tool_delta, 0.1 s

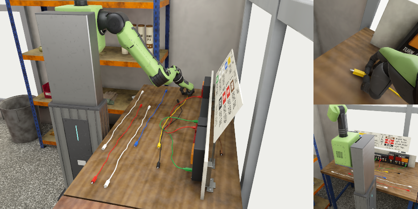R 209 703 1586, 2 97 24, 100 0 -10, 0, tips 18 39 105, 21 54 107, 7 45 63, -10 42 56. Base. Camera 697, 0 44 90, 100 0 0

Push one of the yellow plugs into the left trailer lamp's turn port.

R506500482498502510500t501509495i500491495m500500500r499501500 B500500500
